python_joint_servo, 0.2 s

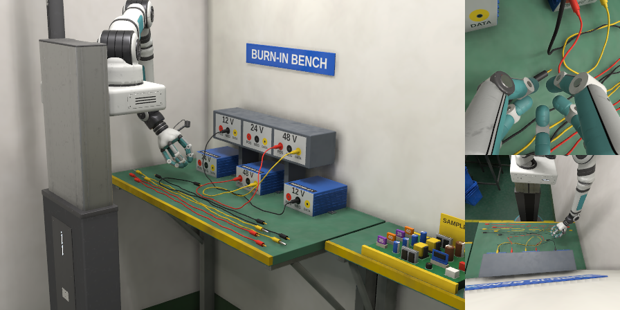R joints -49 68 97 121 -46 88, 466 236 91, 35 -54 -77, -93 -32 -20, 26, tips 0 -21 147, 20 -7 147, 12 17 146, -12 17 146, -20 -7 146. Torso joints 902. Base. Camera -895 -1759 752, 60 76 -25, 78 -62 1
arm.servo_j([-0.859, 1.186, 1.688, 2.118, -0.804, 1.528])
arm.gripper.move(0.026)
arm.move_thumb(0.000, -0.021, 0.147)
arm.move_index(0.020, -0.007, 0.147)
arm.move_middle(0.012, 0.017, 0.146)
arm.move_ring(-0.012, 0.017, 0.146)
arm.move_little(-0.020, -0.007, 0.146)
torso.move(0.902)
base.move(0.000, 0.000, 0.000)

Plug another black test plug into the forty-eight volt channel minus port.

arm.servo_j([-0.824, 1.223, 1.617, 2.238, -0.851, 1.513])
arm.move_little(-0.020, -0.007, 0.147)
